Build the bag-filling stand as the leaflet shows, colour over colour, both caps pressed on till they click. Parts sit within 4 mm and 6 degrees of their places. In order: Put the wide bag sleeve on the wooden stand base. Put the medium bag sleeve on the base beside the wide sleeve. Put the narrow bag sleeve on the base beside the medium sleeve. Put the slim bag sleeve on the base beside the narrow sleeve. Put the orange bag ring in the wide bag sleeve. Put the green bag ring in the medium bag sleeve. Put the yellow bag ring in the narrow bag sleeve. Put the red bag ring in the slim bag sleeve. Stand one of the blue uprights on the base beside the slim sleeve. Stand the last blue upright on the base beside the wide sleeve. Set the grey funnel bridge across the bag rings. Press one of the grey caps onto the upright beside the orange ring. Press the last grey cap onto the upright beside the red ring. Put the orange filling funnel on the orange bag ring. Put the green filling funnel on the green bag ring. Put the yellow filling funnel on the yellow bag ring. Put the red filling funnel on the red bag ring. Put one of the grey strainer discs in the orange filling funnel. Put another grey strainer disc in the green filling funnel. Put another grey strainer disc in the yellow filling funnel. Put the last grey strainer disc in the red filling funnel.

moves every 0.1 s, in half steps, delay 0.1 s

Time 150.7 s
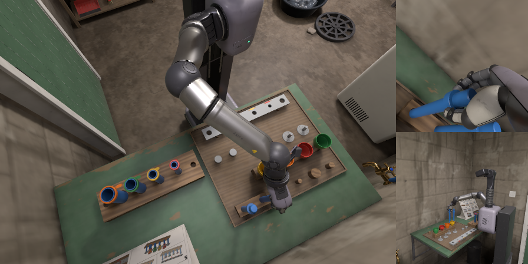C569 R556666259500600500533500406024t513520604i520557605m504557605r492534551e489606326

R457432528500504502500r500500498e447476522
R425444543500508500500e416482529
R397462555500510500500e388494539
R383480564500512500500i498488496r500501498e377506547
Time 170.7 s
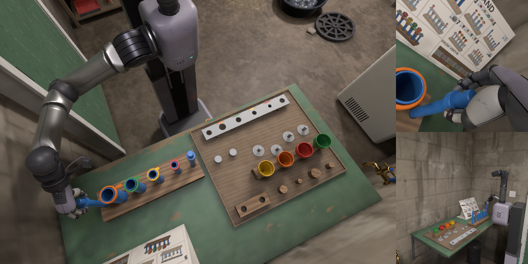C569 R405668255500600501511500401025t513519604i520556605m506557605r492536547e382648345

R500512502
R500514500
R502512500
R502508500
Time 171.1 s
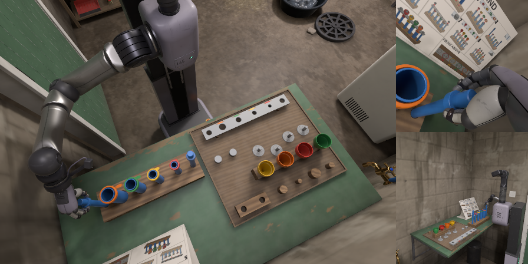C569 R405670255500600501511501401025t513519604i520556605m506557605r492536547e382648346

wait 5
R500502502
hold
hold
Rt500518495i498491497
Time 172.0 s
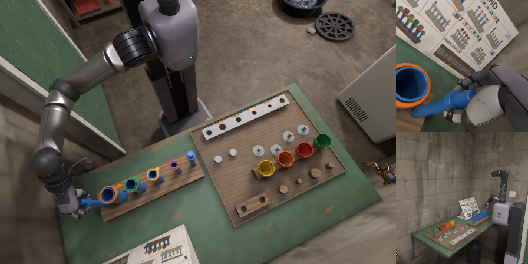C569 R405671255500600500511500401025t513519604i520556605m506557605r492536547e382649346

Rt501520495i498490497m500491497
Rt501522494i498489497m500490497
Rt501517496i499492498m500492498
R502500500t500506499i500497499m500497499
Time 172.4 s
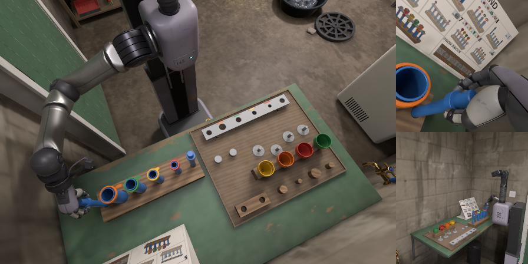C569 R405671255500600500511500401025t512519604i519556605m506557605r492536547e382649346

R502498500t500499500i500501500m499500500
Rt500498500i500502500m500502500
Rt501497500i500504500m500503500
Rt501496500i500504500m500504500
Rt501489500i500512500m500512500r500499504
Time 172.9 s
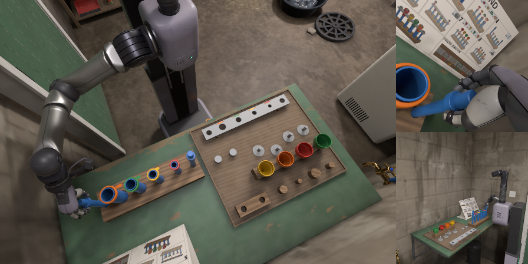C569 R405671255500600501511501401030t512517605i520558605m506559605r492536547e382649346

Rt500484500i500518500m500518500
Ri500516500r500499505
R502498502r500499504
Rr500499504
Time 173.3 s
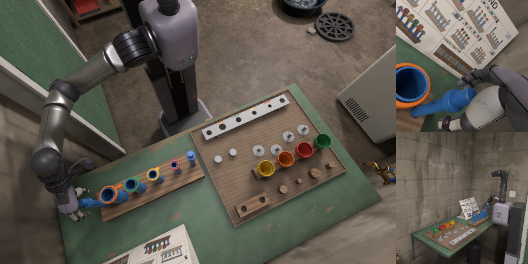C569 R405671255500600501511501401060t512503605i520575605m506575606r492535551e382649346

R502496502
hold
hold
hold
R502476502
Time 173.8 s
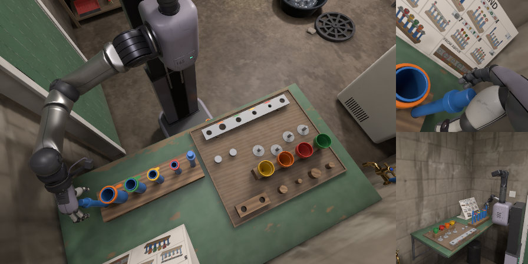C569 R405670255500600501511501401066t512499605i520578605m506578605r492534555e382649346

R502452502
R507426503
R513416505
R538426514500498502500
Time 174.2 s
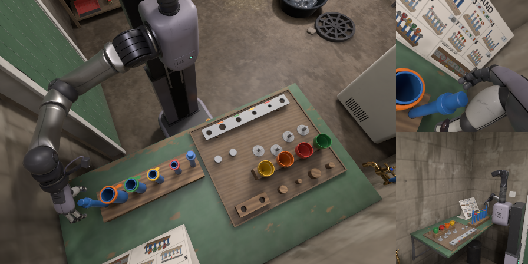C569 R405665255501600500511500401066t512499605i520578605m506578605r492534555e382647345

R569446524500496502500
R600470536500494502500
R622486541500494500500
R633496547500492500500
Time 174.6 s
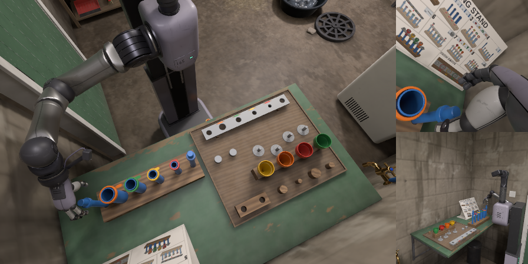C569 R414655258500600500512500401066t512499605i520578605m506578605r492534555e382642342

R636502550500492500500
R636502552500492500500
R637502554500492500500
R635502556500492500500
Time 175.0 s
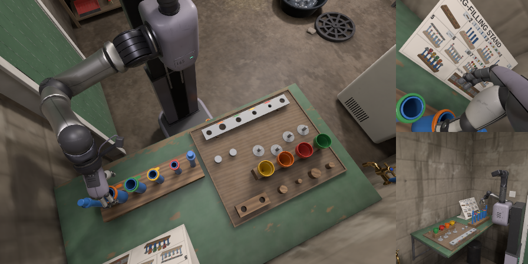C569 R439654267499600500517500401066t512499605i520578605m506578605r492534555e384635338

R634502559502492500500
R634502559502492498500
R632502561502492498500
R631502566500492500500
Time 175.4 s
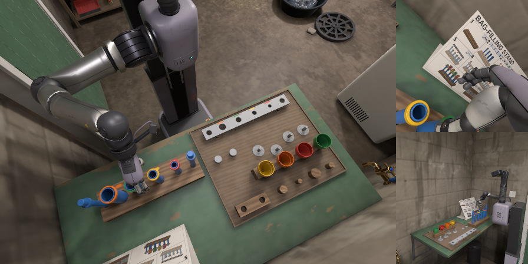C569 R458655275499600500521500402066t512499605i520578605m506578605r492534555e387626332

R629502568500492500500
R628502570500492500500
R626504573500492498500
R625506575500492498500
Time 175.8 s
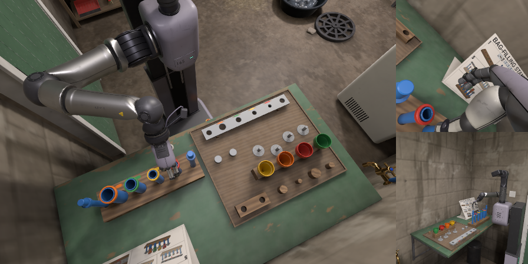C569 R482655287499600500525500403066t512499605i520578605m506578605r492534555e403606322

R623514577502492500500
R617528579502492500500
R612546580502492500500
R605558579500492498500e633476473
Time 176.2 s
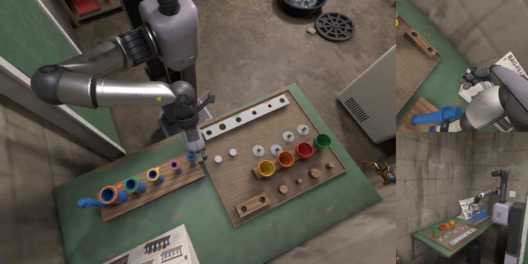C569 R499657297499600500529500404066t512499605i520578605m506578605r492534555e418597317

R601564580e638490478
R598566583500494498500e642502483
R597568587500492500500e644512493
R593566590500492500500e644520503
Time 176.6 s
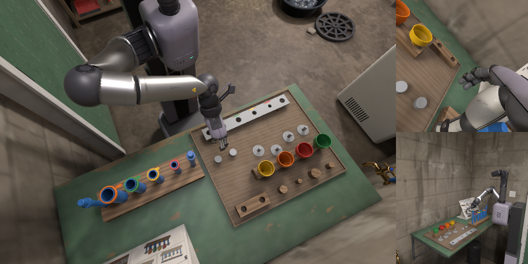C569 R516667310499600500532500405066t512499605i520578605m506578605r492534555e441594313

R590568593500492500500e642528512
R588566595e637536519
R584568596500494498500
R583566599500492498500
